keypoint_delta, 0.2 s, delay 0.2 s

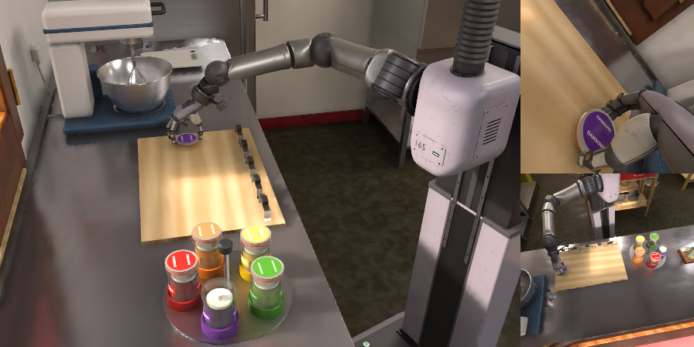R -206 760 1352, 0 100 0, -98 0 -19, 56, tips 13 4 105, 20 72 105, 5 72 105, -8 34 55. Base. Camera 1658, 0 55 84, 100 0 0

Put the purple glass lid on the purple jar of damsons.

R500499499483501497518501504t502532495i499485499m500486497r500500497 B500500500
